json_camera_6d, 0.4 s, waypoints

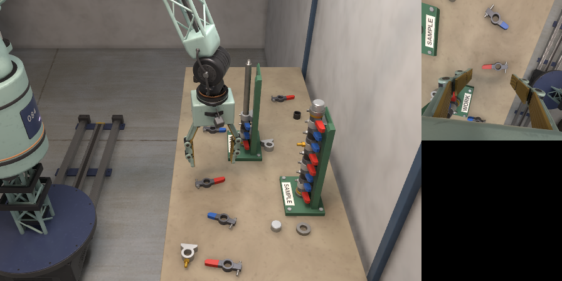R 6 56 1326, 1 76 65, -99 8 -8, 117. Base. Camera 977, -1 -78 -63
{"arm": {"position": [0.006, 0.056, 1.326], "rotation": [0.115, 0.647, -0.754, -0.993, 0.079, -0.084], "gripper": 0.117}, "base": [0.000, 0.000, 0.000]}

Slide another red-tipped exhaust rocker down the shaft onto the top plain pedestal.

{"arm": {"position": [0.001, 0.100, 1.333], "rotation": [0.200, 0.613, -0.765, -0.980, 0.132, -0.151], "gripper": 0.117}, "base": [0.000, 0.000, 0.000]}
